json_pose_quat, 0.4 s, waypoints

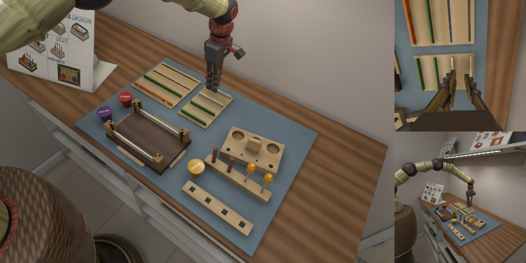R 768 238 85, -1 -1 -100, 91 41 -1, 21. Base. Camera 358 -326 695, 32 52 -79, 87 -49 3
{"arm": {"position": [0.768, 0.238, 0.085], "rotation": [0.002, -0.544, -0.839, 0.006], "gripper": 0.021}, "base": [0.000, 0.000, 0.000]}

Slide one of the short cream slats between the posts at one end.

{"arm": {"position": [0.800, 0.248, 0.074], "rotation": [-0.003, -0.544, -0.839, 0.001]}}
